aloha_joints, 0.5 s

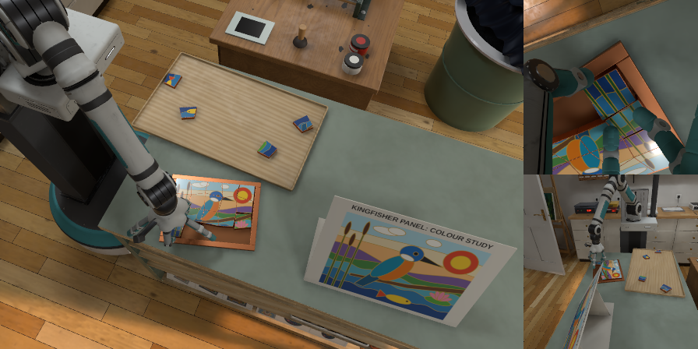R joints 28 38 103 0 39 -135, 533 -248 38, 0 0 -100, -30 95 0, 54, tips 0 -39 147, 112 -36 129, 19 26 147, -20 28 147, -112 -36 129. Torso joints 683. Base. Camera 842 -515 1113, -11 42 -90, 94 34 4
[0.484, 0.671, 1.794, 0.001, 0.677, -2.361, 0.34, 0.000, -0.039, 0.147, 0.112, -0.036, 0.129, 0.019, 0.026, 0.147, -0.020, 0.028, 0.147, -0.112, -0.036, 0.129, 0.683, 0.000, 0.000, 0.000]

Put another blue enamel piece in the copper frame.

[0.335, 0.631, 1.783, 0.000, 0.729, -2.292, 0.35, 0.000, -0.039, 0.147, 0.112, -0.036, 0.130, 0.019, 0.026, 0.147, -0.020, 0.028, 0.147, -0.112, -0.036, 0.129, 0.683, 0.000, 0.000, 0.000]
